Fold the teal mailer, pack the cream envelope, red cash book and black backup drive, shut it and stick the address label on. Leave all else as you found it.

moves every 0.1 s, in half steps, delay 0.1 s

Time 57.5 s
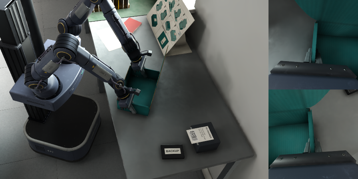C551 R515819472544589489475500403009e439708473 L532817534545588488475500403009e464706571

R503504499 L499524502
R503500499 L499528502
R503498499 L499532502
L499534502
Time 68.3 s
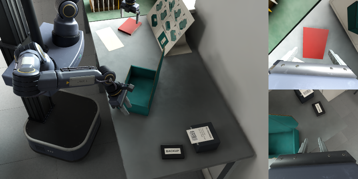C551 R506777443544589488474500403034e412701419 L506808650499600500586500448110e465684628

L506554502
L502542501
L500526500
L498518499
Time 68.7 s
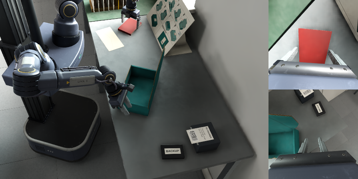C551 R506777443544589488474500403034e412701419 L507818651499600500585501448110e471692630

L499516497
L500510500
hold
hold
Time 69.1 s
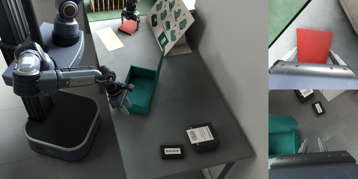C551 R506777443544589488474500403034e412701419 L507821651499600500585501448110e473695631

L496498499500500500484
hold
hold
hold
hold
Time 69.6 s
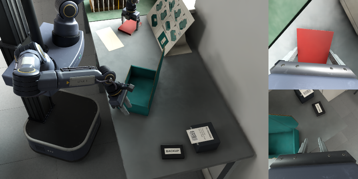C551 R506777443544589488474500403034e412701419 L507821651499600500585501448105e473695631

hold
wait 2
R498498499505500516500 L501458485
R498498499510502533500 L503424465500498500500
R498500499512502540500 L508430433501496498500
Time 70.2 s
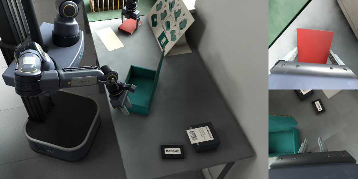C551 R506777443536593491474500403034e413702419 L507816649500600500585500448104e472693630

R498500499511500542500 L507458405500494500500
R499498502510500539500e562530517 L508476395500494500500
R497498501509502537500 L509480391500494500500
R496500501505502523500 L509482393500494500500
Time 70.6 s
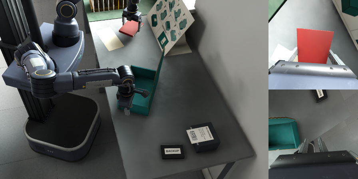C551 R506777443507600499473501404034e426707422 L509808628500600500588500452104e470682618

R497498501 L507482391500494500500
L507482391500494500500
L509482393500494500500
L509484391498494499500e506492445
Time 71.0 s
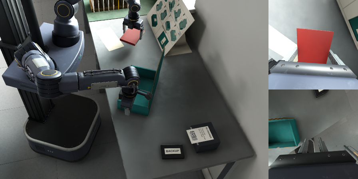C551 R506777443500600500473500404034e430709424 L511804604500600501590501456104e471678604

L508484389497494501500e506494445
L509482391499494502500e504496438
L510482394500494500500e501498435
L509482391499494497500e500500437
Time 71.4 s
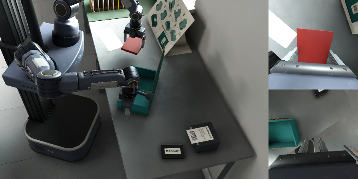C551 R506777443500600500473500404034e430709424 L513801580499600501592501460104e472676591

L509482393498494499500
L509482393500494500500
L509484393500494500500
L509484393498494499500
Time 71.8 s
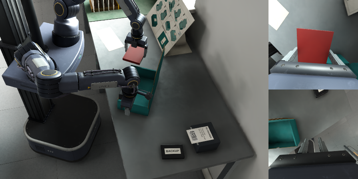C551 R506777443500600500473500404034e430708423 L515797557499600501594501465104e471676576

L509486391498494499500
L509490391500494500500
L509494391500494500500
L510496394498494499500
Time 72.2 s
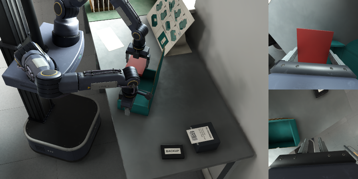C551 R506777443500600500473500404034e430708423 L517795533499600501595501470104e470680562

L510496389498494499500
L509498391499494497500
L509498398499494497500
L504498438
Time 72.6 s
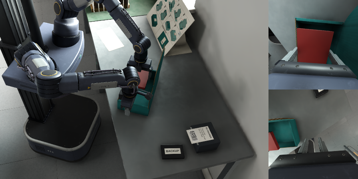C551 R506777443500600500473500404034e430708423 L520795509499600500597501474104e470687548

L499498483
hold
hold
hold
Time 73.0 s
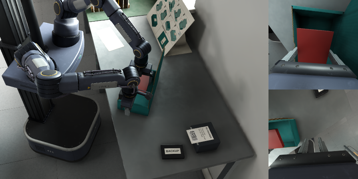C551 R506777443500600500473500404034e430708423 L520795503500600500597500475104e469691543

hold
L501496504
R499498504
L501496504
R499498504
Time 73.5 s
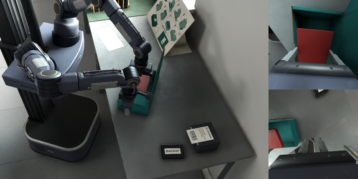C551 R506777443500600500473500404034e430708423 L520795504500600500597500475104e469691543

L499498504
hold
L499514502
L499542502
L499564504
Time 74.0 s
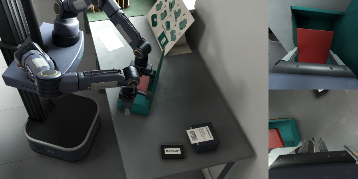C551 R506777443500600500473500404034e431708424 L520798504500600500597500475104e470691543

L499570504
L497568501500500500500
L497566501
L497558501
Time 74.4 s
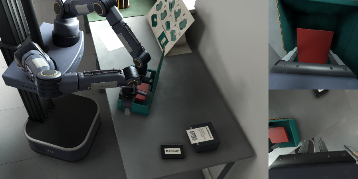C551 R506777443500600500473500404034e431708424 L520813504499600500597501475104e474700540

L499536502
L499518502498500499510
hold
L497500503500500500500
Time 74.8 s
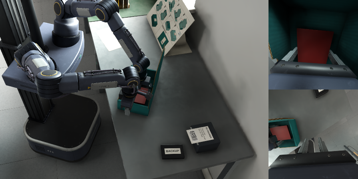C551 R506777443500600500473500404034e430708424 L520821504499600500597500475104e476706538

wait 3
L499498502
hold
hold
Re504494506
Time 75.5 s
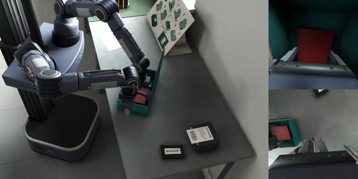C551 R506777443500600500473500404034e431708424 L520821504499600500597501475110e476706538

Re504472518
Re506456527 L499498502
Re506454532
Re507456534
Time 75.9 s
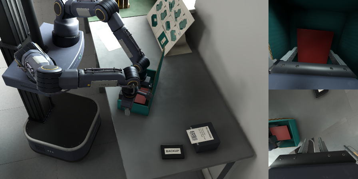C551 R506777443500600500473500404034e431703427 L520821504499600500597501475110e476706538

Re507460534
Re509464535
Re511468537
Re513470538
